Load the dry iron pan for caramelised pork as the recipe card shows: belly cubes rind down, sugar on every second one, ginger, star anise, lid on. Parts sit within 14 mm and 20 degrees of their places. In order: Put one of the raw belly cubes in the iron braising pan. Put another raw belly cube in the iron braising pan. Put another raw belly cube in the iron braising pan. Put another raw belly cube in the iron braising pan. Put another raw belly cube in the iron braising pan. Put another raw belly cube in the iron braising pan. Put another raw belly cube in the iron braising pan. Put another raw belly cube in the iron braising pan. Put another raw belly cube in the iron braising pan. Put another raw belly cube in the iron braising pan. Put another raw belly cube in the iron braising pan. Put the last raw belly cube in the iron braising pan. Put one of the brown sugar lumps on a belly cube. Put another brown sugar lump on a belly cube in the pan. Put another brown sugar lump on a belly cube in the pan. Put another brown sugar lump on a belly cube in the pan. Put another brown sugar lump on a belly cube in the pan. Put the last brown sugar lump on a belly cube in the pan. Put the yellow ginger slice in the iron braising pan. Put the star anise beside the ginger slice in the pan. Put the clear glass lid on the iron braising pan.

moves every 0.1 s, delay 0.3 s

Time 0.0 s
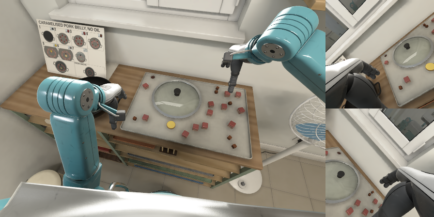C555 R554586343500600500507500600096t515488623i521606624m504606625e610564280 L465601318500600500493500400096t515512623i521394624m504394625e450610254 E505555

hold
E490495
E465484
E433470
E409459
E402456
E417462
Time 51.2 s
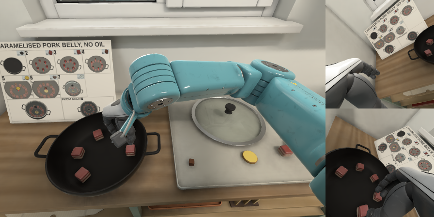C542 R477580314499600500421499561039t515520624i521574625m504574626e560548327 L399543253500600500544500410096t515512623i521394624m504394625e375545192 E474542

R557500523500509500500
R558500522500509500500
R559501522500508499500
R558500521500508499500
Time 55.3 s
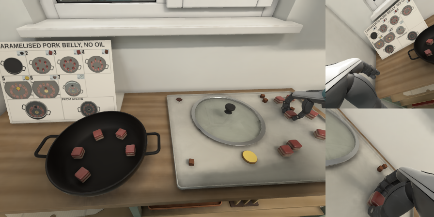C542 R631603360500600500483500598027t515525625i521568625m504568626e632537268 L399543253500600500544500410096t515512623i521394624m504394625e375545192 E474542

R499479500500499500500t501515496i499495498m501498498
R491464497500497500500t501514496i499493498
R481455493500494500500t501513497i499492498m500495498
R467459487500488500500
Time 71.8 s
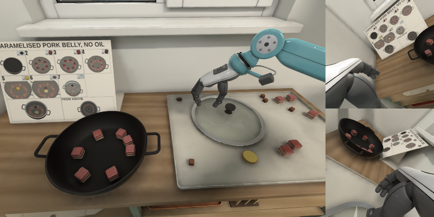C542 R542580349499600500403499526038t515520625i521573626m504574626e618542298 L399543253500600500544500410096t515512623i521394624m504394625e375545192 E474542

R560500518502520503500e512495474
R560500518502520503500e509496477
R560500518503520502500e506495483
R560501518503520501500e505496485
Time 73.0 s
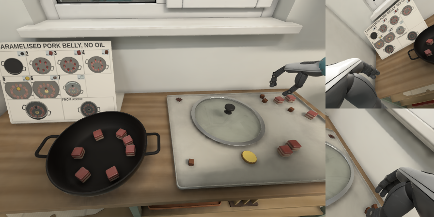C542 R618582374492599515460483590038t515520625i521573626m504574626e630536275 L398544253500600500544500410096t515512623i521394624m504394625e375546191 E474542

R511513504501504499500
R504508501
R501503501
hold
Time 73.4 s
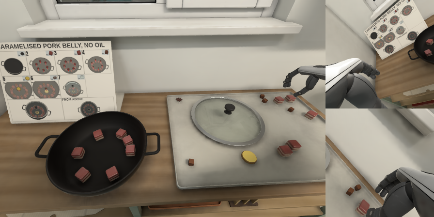C542 R634587379495598520479480596038t515520625i521573626m504574626e629537278 L398544253500600500544500410096t515512623i521394624m504394625e375546191 E474542

hold
hold
R499505503
R497512507
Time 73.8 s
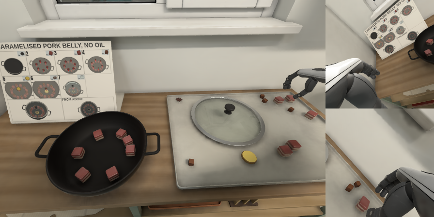C542 R635589379496598520479479596038t515520625i521573626m504574626e629538278 L398544253500600500544500410096t515512623i521394624m504394625e375546191 E474542

R495520511
R495525512500499500500
R497524509
R498521505t500504500i500496500m500497500
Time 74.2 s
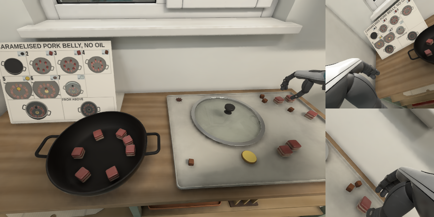C542 R634592381496598520479479596038t515520625i521573626m504574626e628539280 L398544253500600500544500410096t515512623i521394624m504394625e375546191 E474542

R499516502t500506500i500494500m500494500
R500511500t500506500i500494500
Rt500505500i500494500m500494500
R500501500t500505500i500498500m500494500
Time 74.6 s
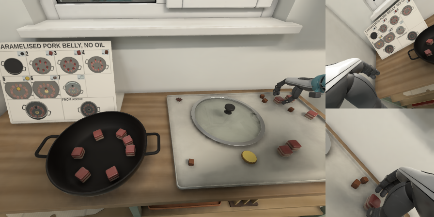C542 R633602385495598520478479595035t515522625i521571626m504572626e626541286 L398544253500600500544500410096t515512623i521394624m504394625e375546191 E474542

Rt500502499i500497499m500499499
R500499500t501508498i500494498m500498499
R500491500t501512496i500491497m500497498
R499479500t501514497
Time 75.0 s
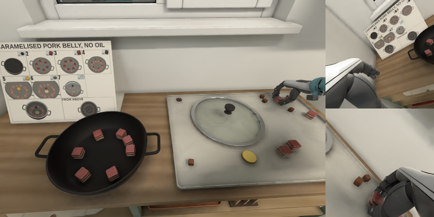C542 R633604385496598520478479595026t515526625i521567626m504567626e625542287 L398544253500600500544500410096t515512623i521394624m504394625e375546191 E474542

R491464498t501514497i499491498m500496499
R482455495t501513497
R467459491500501500500
R453470487500502500500e507490480
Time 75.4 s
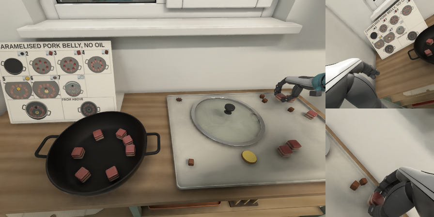C542 R633598385496598520478479595024t515527624i521566625m504566625e626541285 L398544253500600500544500410096t515512623i521394624m504394625e375546191 E474542

R444481485e505491484
R441489485500502501500e503494490
R440494484500502501500
R439499483500502501500
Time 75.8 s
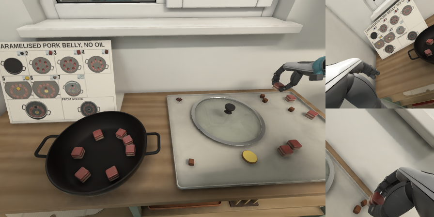C542 R617582380497598520480479596024t515527624i521566625m504566625e629535277 L399543253500600500544500410096t515512623i521394624m504394625e375545192 E474542

R438501484
R439500484499502501500
R440500484
R440501485500502500500
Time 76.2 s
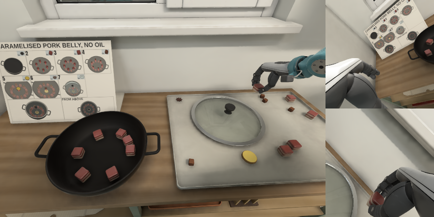C542 R591580373497598521482479596024t515527624i521566625m504566625e630534274 L398543253500600500544500410096t515512623i521394624m504394625e375545192 E474542

R439500485
R439500484500501501500
R439500484499502501500
R439500484e467520546
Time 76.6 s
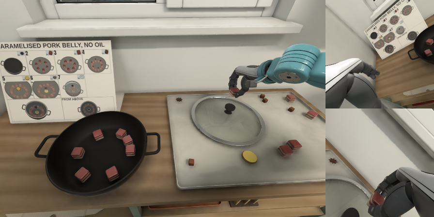C542 R566580366497598521485479597024t515527624i521566625m504566625e627537282 L398543253500600500544500410096t515512623i521394624m504394625e375545192 E474542

R439500484500501500500e460518546
R440500484500502500500e453516545
R440500484500502500500e444515543
R439500484e438513538
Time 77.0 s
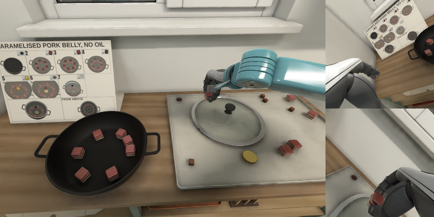C542 R540580359497598520487480597024t515527624i521566625m504566625e616544300 L399543253500600500544500410096t515512623i521394624m504394625e375545192 E474542

R439500484500501499500e434511533
R440500484500502500500e432508526
R439500484500502500500e431505519
R439500484500502500500e431500512
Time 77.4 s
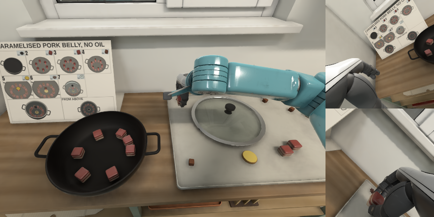C542 R514580352497598520490479597024t515527624i521566625m504566625e594551317 L398543253500600500544500410096t515512623i521394624m504394625e375545192 E474542

R439500483e435487507
R439501483500501500500e438473502
R440503484500501500500e440466496
R443504485500501501500e443476490
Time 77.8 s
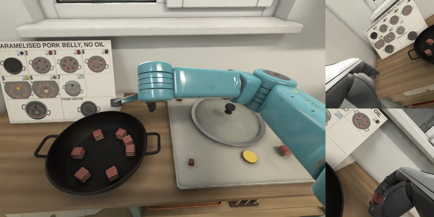C542 R488580344499598520493480598024t515527624i521566625m504566625e564553326 L399543253500600500544500410096t515512623i521394624m504394625e375545192 E474542

R451507487500501501500e451492487
R461510489500501501500
R474511493
R486510496
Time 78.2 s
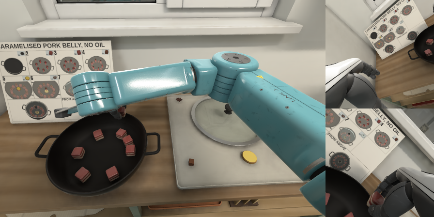C542 R463582338499598521495479598024t515527624i521566625m504566625e538542324 L398544253500600500544500410096t515512623i521394624m504394625e375545192 E474542

R495507499
hold
hold
R500500500
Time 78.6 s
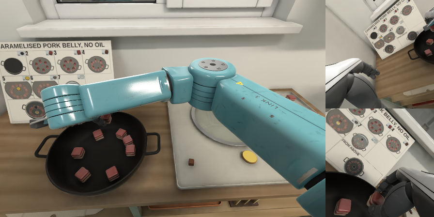C542 R453586335499598521496479598024t515527624i521566625m504566625e526544320 L398544253500600500544500410096t515512623i521394624m504394625e375545192 E474542

hold
R500503500
R500509500
R500518500
R500526500
R500528500e498513498
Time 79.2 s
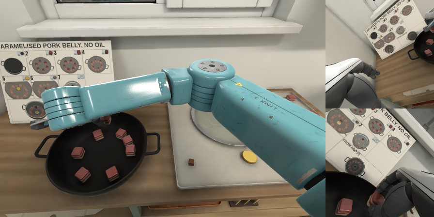C542 R453587335499598521496479598024t515527624i521566625m504566625e526545320 L398544253500600500544500410096t515512623i521394624m504394625e375545192 E474542

R500526500e498510498
R500520500
R500514499
R500508499t500506498i500496499m500498499
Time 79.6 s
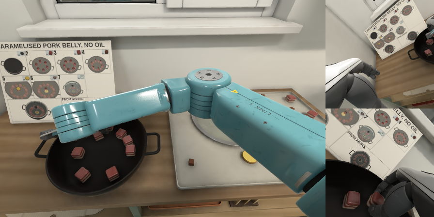C542 R453596335499598521496479598024t515527624i521566625m504566625e526550319 L398544253500600500544500410096t515512623i521394624m504394625e375545191 E474542

R500504500t500501500i500499500m500499500
Rt500499500i500501500m500501500
Rt500499500i500502500m500502500
R500494500t500499500i500502500m500503500
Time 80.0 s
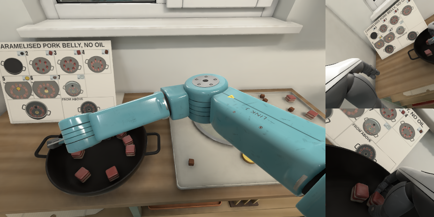C542 R453603335499598521496479598024t515527624i521566625m504566625e526553319 L398544253500600500544500410096t515512623i521394624m504394625e375545191 E474542

R500484500t500498500i500503500m500503500
R505470501500501500500t500496500i500504500m500504500
R515457503500503499500t500497500
R530456506500505499500t500497500i500504500m500503500e523467512
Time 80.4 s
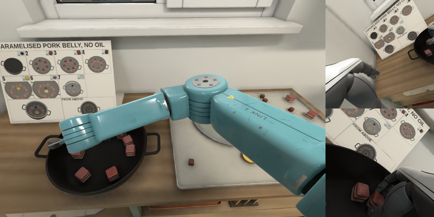C542 R453603335499598521496479598028t515525625i521568626m504568625e526553319 L398544253500600500544500410096t515512623i521394624m504394625e375545191 E474542

R546465509500507500500e534456513
R557478512500509500500e544453511
R563488512499510500500e549455506
R564495511499511499500e547457500
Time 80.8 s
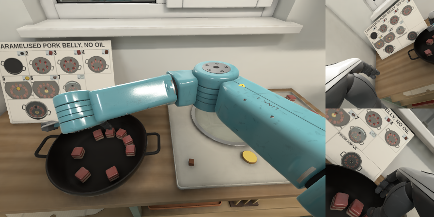C542 R460587336500598521499479598036t515521624i521572626m504572625e531543322 L398543253500600500544500410096t515512623i521394624m504394625e375545192 E474542

R565498511499511499500e550471498
R566500511499511499500e552487497
R566501511499511499500e555500496
R565501510500511499500e555502492
